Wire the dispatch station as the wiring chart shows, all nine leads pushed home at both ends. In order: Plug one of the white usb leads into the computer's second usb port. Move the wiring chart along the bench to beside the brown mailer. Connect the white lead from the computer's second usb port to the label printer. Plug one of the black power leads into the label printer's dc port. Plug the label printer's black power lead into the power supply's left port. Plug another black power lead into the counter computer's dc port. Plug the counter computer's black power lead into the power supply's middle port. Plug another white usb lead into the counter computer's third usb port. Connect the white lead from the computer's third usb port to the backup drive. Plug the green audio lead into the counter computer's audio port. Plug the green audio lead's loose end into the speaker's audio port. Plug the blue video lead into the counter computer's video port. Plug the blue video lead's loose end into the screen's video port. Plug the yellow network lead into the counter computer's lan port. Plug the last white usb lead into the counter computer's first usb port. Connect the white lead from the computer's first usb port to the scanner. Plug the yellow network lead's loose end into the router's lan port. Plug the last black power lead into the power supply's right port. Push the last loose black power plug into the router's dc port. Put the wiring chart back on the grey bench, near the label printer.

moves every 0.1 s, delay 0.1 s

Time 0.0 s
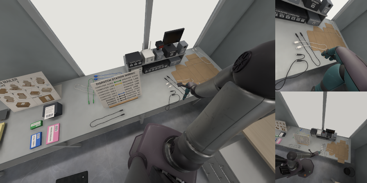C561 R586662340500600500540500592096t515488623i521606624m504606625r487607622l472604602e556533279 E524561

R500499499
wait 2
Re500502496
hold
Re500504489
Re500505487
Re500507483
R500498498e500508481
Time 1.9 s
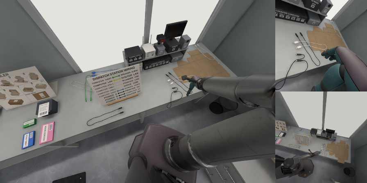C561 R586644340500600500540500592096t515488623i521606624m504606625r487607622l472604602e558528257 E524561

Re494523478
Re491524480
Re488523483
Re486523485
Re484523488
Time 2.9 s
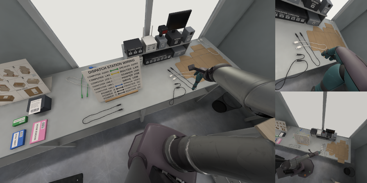C561 R586624340500600500540500592096t515488623i521606624m504606625r487607622l472604602e547525245 E524561

Re485517497
R500500499e487515497
R500501499e489513498
Re491511498
hold
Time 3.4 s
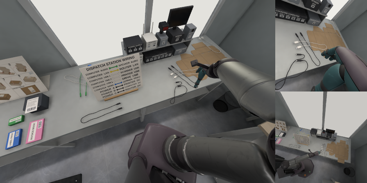C561 R586619340500600500540500592096t515488623i521606624m504606625r487607622l472604602e542525244 E524561

hold
Re497504499
hold
hold
hold
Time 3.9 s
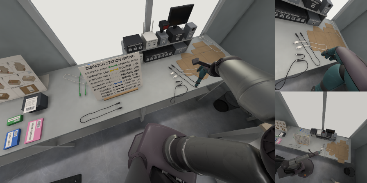C561 R586617340500600500540500592096t515488623i521606624m504606625r487607622l472604602e541525244 E524561

hold
R501500499
B500500501
R503500498 B500500502
R504500497500501500500 B500500504
R506500496500502500500 B500500506
R507500496 B500500508
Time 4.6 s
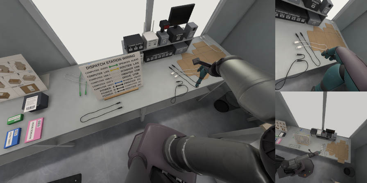C561 R587617339500600500541500591096t515488623i521606624m504606625r487607622l472604602e541525244 E524561

R509500495500503500500 B500500510
R511499494500503500500 B500500511
R513499493500503500500 B500500513
R515499492500504500500 B500500514
R516500491500504500500 B500500516
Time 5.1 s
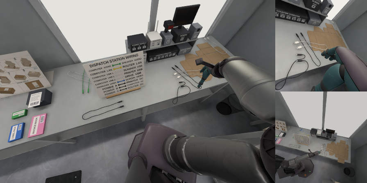C561 R591617337500600500544500590096t515488623i521606624m504606625r487607622l472604602e541525244 E524561

R517500490500505500500 B500500517
R518500489500505500500 B500500518
R519500488500505500500 B500500519
R521500487500506500500 B500500521
R521499487500506500500 B500500522
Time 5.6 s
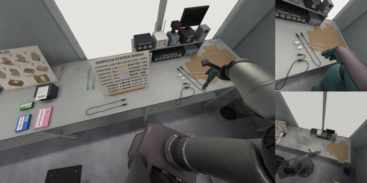C561 R598617334500600500550500587096t515488623i521606624m504606625r487607622l472604602e542525244 E524561

R522499486500506500500 B500500523
R523499485500506500500 B500500524
R523500483500507500500 B500500524
R523500483500507500500 B500500525
R524500482500507500500 B500500525
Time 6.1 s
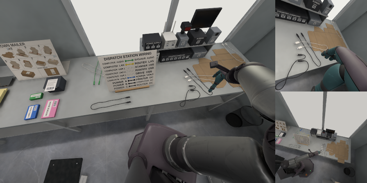C561 R607617328500600500558501581096t515488623i521606624m504606625r487607622l472604602e542525245 E524561

R523500481500507500500 B500500526
R524500481500507499500 B500500526
R523499480500507499500 B500500526
R523499480500507499500 B500500526
R522499479500507500500 B500500526
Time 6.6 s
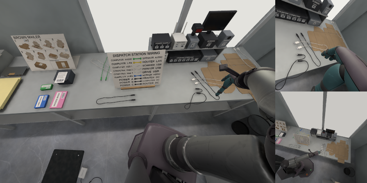C561 R615617321500600500565500576096t515488623i521606624m504606625r487607622l472604602e543525245 E524561

R522500479500507500500 B500500525
R521500479500507500500 B500500525
R521500479500507500500 B500500524
R519499479500507500500 B500500524
R518499480500507500500 B500500523
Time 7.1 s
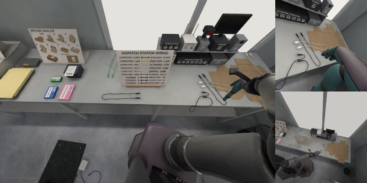C561 R623617314500600500571500570096t515488623i521606624m504606625r487607622l472604602e543525245 E524561

R517500480500506500500 B500500523
R517500480500506500500 B500500521
R516500481500506500500 B500500520
R514500482500506500500 B500500519
R513500483500505500500 B500500518
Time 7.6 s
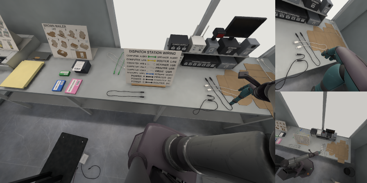C561 R629617307500600500577500564096t515488623i521606624m504606625r487607622l472604602e544525245 E524561

R512500484500505500500 B500500516
R511500485500504500500 B500500515
R510500486500504500500 B500500513
R508500488500503500500 B500500512
R507499489500503500500 B500500510
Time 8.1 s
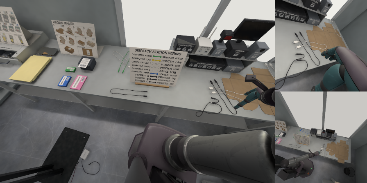C561 R634617301500600500581500559096t515488623i521606624m504606625r487607622l472604602e545525245 E524561

R506499491 B500500509
R505499492500502500500 B500500507
R504500494 B500500505
B500500503
R501500497500501500500
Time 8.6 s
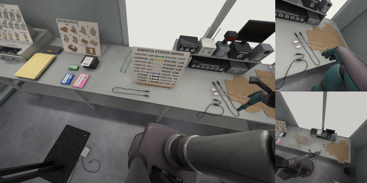C561 R635617299500600500582500558096t515488623i521606624m504606625r487607622l472604602e545525245 E524561

hold
hold
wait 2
E493500
E470500
E439500
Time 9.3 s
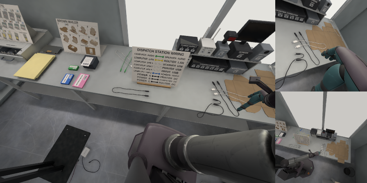C561 R633617302500600500580500559096t515488623i521606624m504606625r487607622l472604602e545525246 E522561

E410500
E397500
E407500
E436500
hold
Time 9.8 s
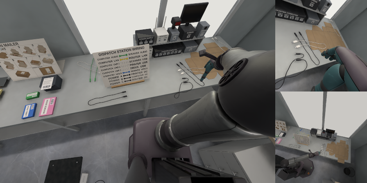C561 R587617357500600500545500589096t515488623i521606624m504606625r487607622l472604602e533525266 E495561

hold
hold
hold
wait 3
Ri499500500m500495500r500499500
Ri497500500m500471496r500482501l500495503
